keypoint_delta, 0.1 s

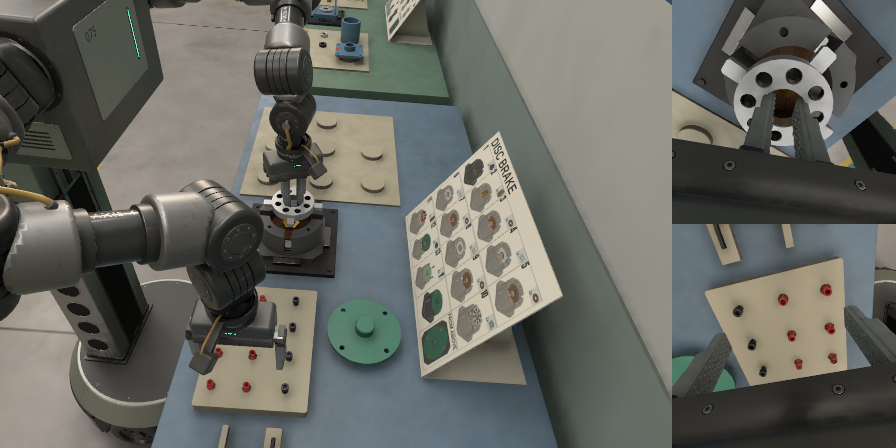R -105 654 365, 0 100 0, -100 0 4, 110. L -49 655 739, 0 100 0, -92 0 -39, 19. Base. Camera 769, 4 70 71, 100 -6 0

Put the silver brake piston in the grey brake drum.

R500500501 L495506495493501496510501503 B500500500
